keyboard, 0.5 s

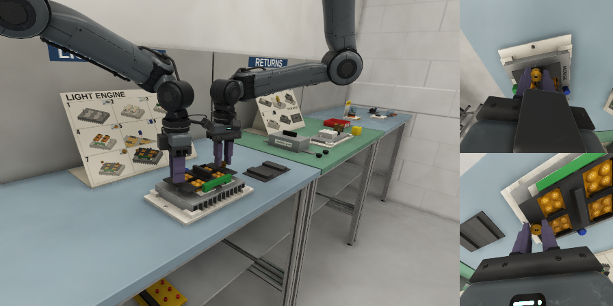R -7 292 780, 0 100 0, -85 0 -52, 23. L -124 292 653, 0 100 0, -43 0 90, 23. Base. Camera 381, 2 32 95, 100 -5 0

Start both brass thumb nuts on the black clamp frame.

R> a1 e45 z15 L> e45 z15
